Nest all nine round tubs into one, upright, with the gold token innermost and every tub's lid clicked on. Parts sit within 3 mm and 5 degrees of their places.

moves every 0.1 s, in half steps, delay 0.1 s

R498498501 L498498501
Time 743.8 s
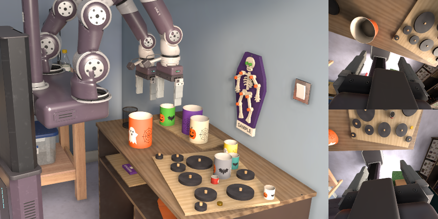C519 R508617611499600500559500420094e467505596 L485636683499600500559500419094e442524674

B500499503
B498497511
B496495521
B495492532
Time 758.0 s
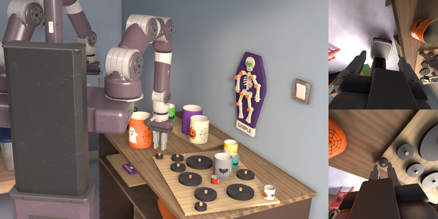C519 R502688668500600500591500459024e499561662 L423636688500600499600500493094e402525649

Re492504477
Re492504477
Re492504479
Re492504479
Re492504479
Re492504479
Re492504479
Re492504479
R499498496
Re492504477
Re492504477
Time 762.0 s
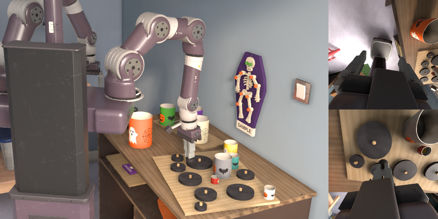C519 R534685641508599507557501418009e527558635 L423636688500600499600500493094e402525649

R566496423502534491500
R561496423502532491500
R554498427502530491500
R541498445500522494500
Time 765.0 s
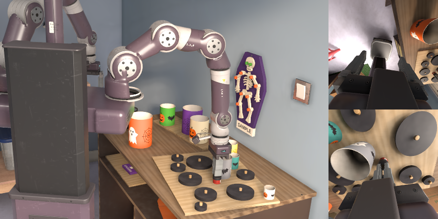C519 R557691618500600500524499403009e541565614 L423636688500600499600500493094e402525649

R497508497
R497518497
R498520499
R498524499501500502500
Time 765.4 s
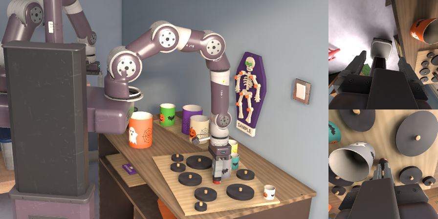C519 R557692618501600500524500403009e541566614 L423636688500600499600500493094e402525649

R498524499
hold
R498504499
R499488496
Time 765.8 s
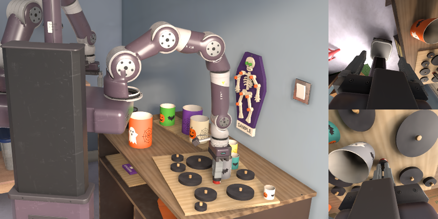C519 R557692618500600500524500403010e542567614 L423636688500600499600500493094e403525649

R506468484500504500500
R516450467500510500500
R531452441500520500500
R551462423500526500500
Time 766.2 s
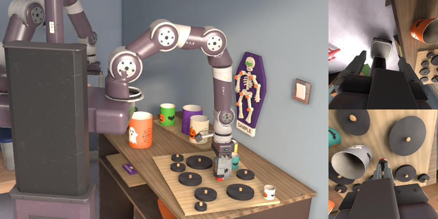C519 R559686613500600500519500402009e541562611 L423636688500600499600500493094e402525649

R571474420500526500500
R585480426498522501500
R596482442498516499500
R600482457499512498500
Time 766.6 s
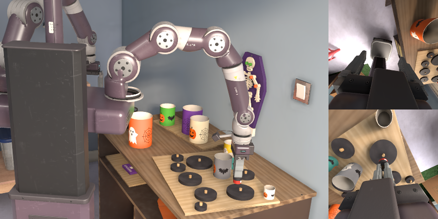C519 R575681598499600500502500400009e544560598 L423636688500600499600500493094e402525649

R601484474
R596486488499502498500
R574492496
R548498501
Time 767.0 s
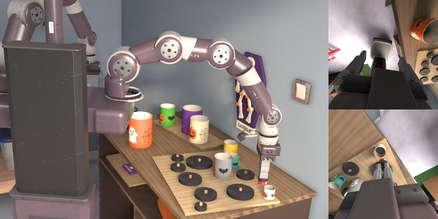C519 R596678593499600500497500400009e548569594 L423636688500600499600500493094e402525649

R521500502
R507498502
hold
hold
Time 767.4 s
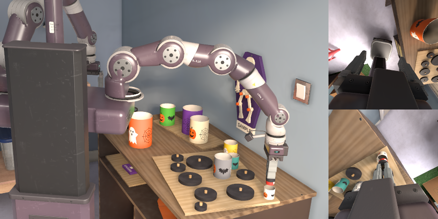C519 R601678593500600500498500400009e549574594 L423636688500600499600500493094e402525649

hold
hold
R498498499
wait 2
R498508501
R501520502500498500500
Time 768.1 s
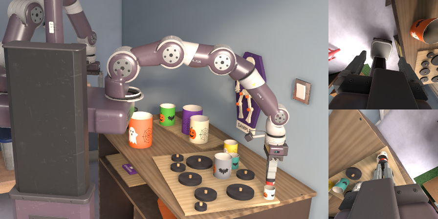C519 R601678593500600500498500400009e549574594 L423636688500600499600500493094e402525649

R501526502
R501524502
R498524501
R498522499
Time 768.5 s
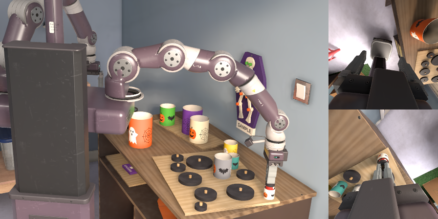C519 R601684594500600500499500400009e550579595 L423636688500600499600500493094e402525649

R498520499
R498518499
R498510499
hold
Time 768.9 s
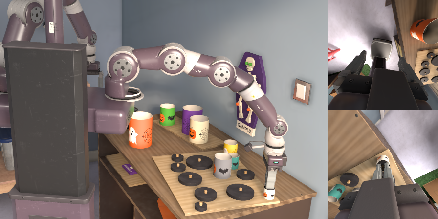C519 R601689594500600500499500400009e550584595 L423636688500600499600500493094e402525649

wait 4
R498498501
hold
hold
hold
R498496499500500500510
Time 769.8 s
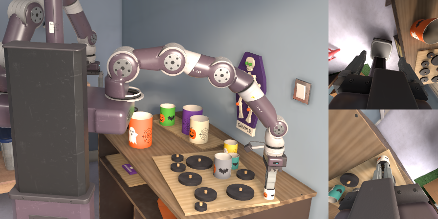C519 R601689594500600500499500400009e550584595 L423636688500600499600500493094e402525649

R498496499500500500505
hold
hold
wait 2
R498492499
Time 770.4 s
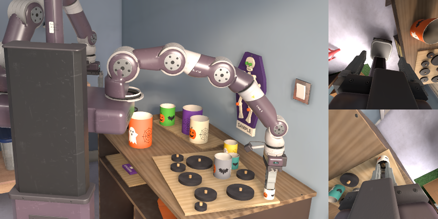C519 R601689594500600500499500400014e550584595 L423636688500600499600500493094e402525649

R498478499
R484468494500502500500
R461468486500504500500
R435474477500506500500
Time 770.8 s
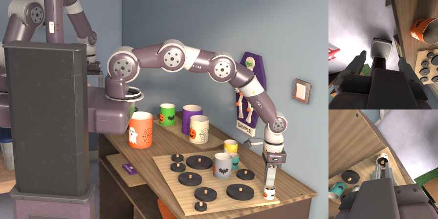C519 R599684593500600500498500400014e549580595 L423636688500600499600500493094e402525649

R412484468500508500500
R399492464500510500500
R392498462501512502500
R392502462501512502500
